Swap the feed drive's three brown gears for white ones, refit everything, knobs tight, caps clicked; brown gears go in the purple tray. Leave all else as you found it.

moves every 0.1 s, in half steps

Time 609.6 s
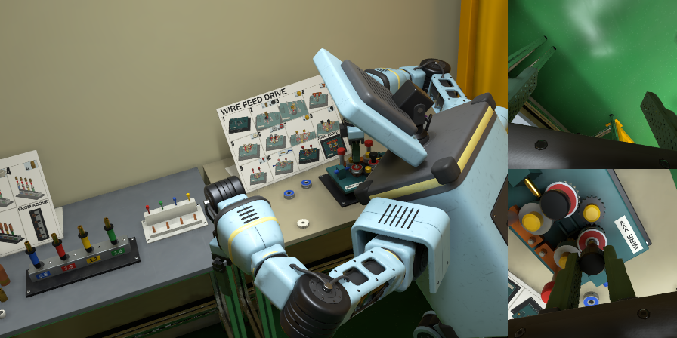C533 R548748630499600500494500400024e616704665 L463719481500600500446500416110e500680415

R453488462501514498500e433482495
R433508449500520500500e412488488
R424528442500524500500e406498483
R424542442500526500500
R427552444499526502500
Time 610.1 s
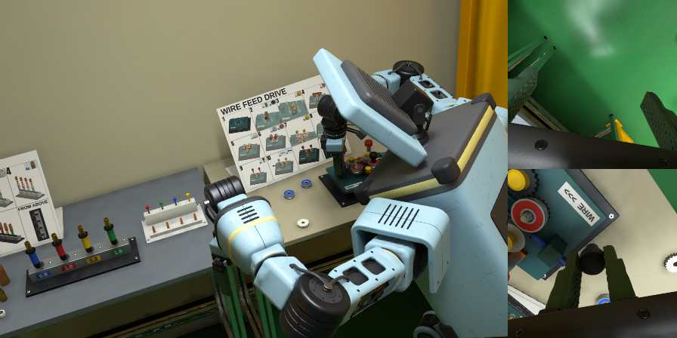C533 R531751617501600500475501403024e593702661 L463719481500600500446500416110e500680415

R433560446500526503500
R442562454500524503500
R458552466500520500500
R472538480500516500500
R486520492499510502500
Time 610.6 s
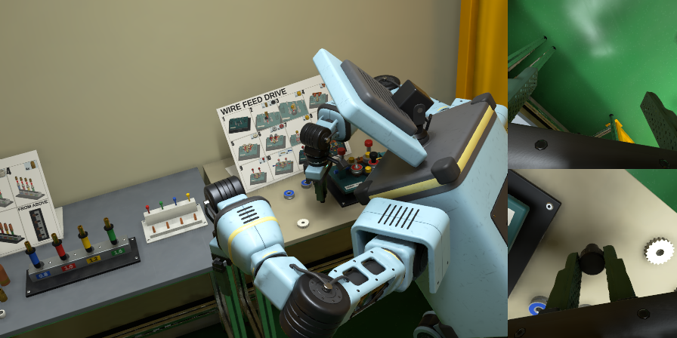C533 R517765606500600500456501410024e576709654 L463720481500600500446500416110e500680415

hold
hold
hold
R500514500
R500528500498500499500
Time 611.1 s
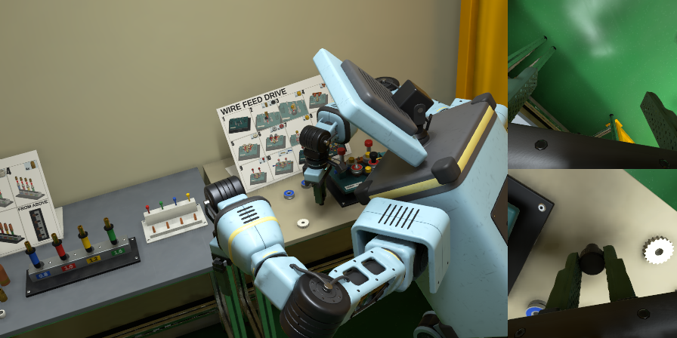C533 R516767606500600500454500411024e576710654 L463719481500600500446500416110e500680415

R502532501
R502526501
R500518500e498502499
R500512500
R500506500
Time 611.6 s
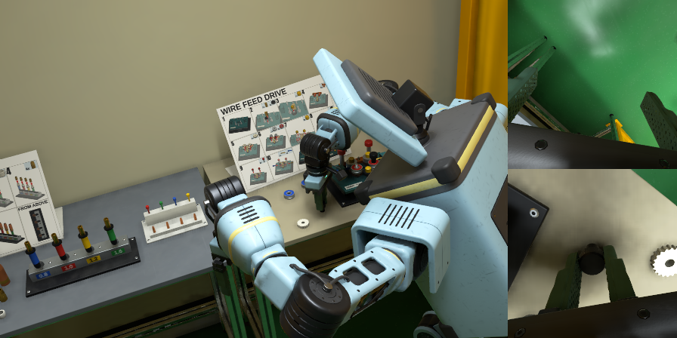C533 R516773606500600499454499411024e576712654 L463719481500600500446500416110e500680415

hold
hold
R500504500500500500515
R500504500500500500509
hold
hold
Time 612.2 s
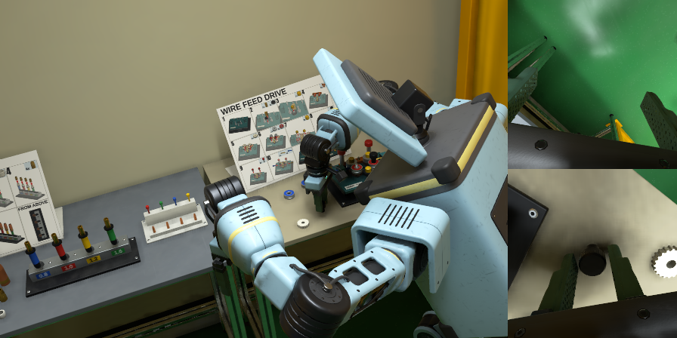C533 R516774606500600499454499411033e576712654 L463720481501600500446500416110e500680415

hold
hold
R500488500
R500470500
R509452508500504500509
R527440521500510500500
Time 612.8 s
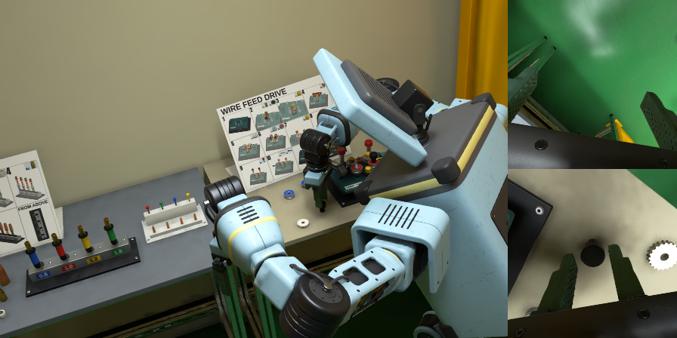C533 R517768606500600499453499412042e577710655 L463720481501600500446500416110e500680415

R545434533500518500500
R557434543501522498500
R567438551501524498500
R571444555500526500500e588472527
R575454557500528500500e595480522
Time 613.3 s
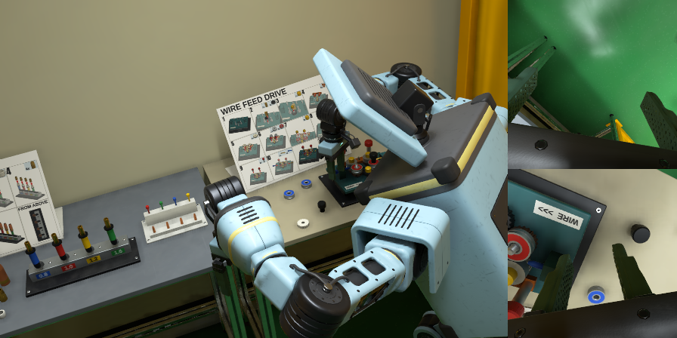C533 R533751618499600500436499423042e596702662 L463720481501600500446500416110e500680415

R576466558501526498500e599490518
R564480551501522498500
R547496538501520498500
R528502523500514500500
hold
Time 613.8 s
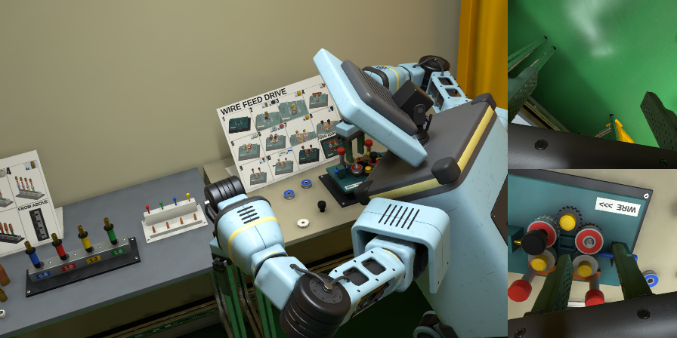C533 R548746630499600500422500437042e616702665 L463720481501600500446500416110e500680415

R502502501
hold
R500500500
R500510500
R500530500
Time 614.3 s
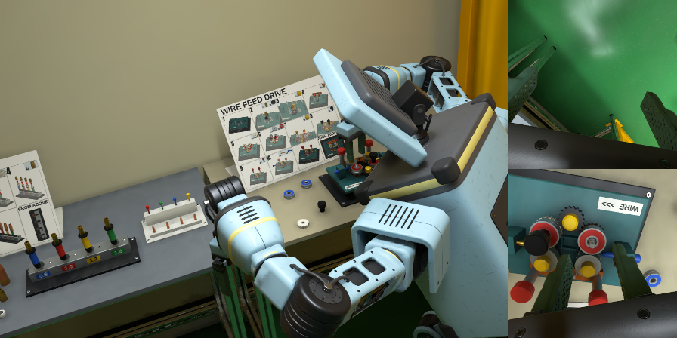C533 R548747630499600500422500437042e616702665 L463719481500600500446500416110e500680415

R502546501
R502552501
R500546500
R500530500
R500516500
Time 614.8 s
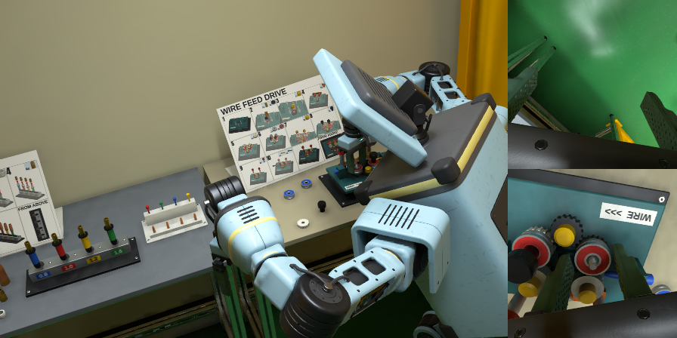C533 R549759630500600500422500437042e617707665 L463719481500600500446500416110e500680415

hold
hold
R500500500501500498460
R500500500501500498460
R500500500500500500466
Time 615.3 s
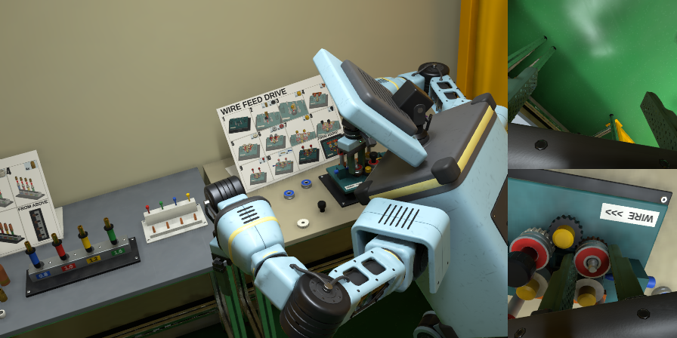C533 R549760630500600501422501437034e616707665 L463719481500600500446500416110e500680415

hold
hold
hold
R500484500
R500464500e498480499
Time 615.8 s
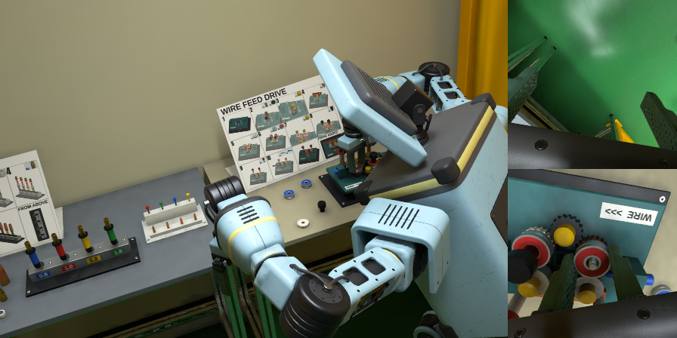C533 R549757630500600500422500437033e617707665 L463720481501600500446500416110e500680415

R498444499e494472498
R491434498e490474497
R464450494500494500500e458478495
R432476486500488500500e427484492
R410504482500484500500e408494487
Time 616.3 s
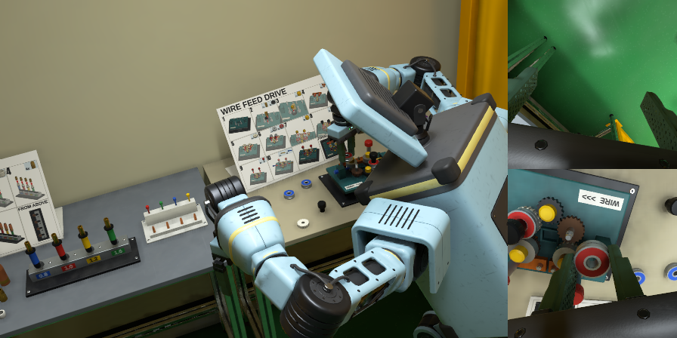C533 R538746628500600500426500433033e608701664 L463720481500600500446500416110e500680415

R401524480500484500500e406500483
R404544479500482500500
R413558481500480500500
R427572485500482503500
R443580488500482503500
